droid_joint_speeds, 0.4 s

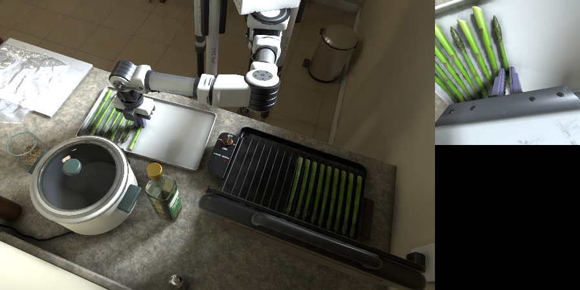R joints 17 108 90 100 73 86 -87, 426 -473 934, 1 -1 -100, 49 87 0, 10. Torso joints 576. Base. Camera 1008 -377 1756, -47 14 -87, 24 97 3

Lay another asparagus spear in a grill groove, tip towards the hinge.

[0.00, 0.00, 0.00, 0.00, 0.00, 0.00, 0.00, 0.87, 0.000, 0.000, 0.000, 0.000]
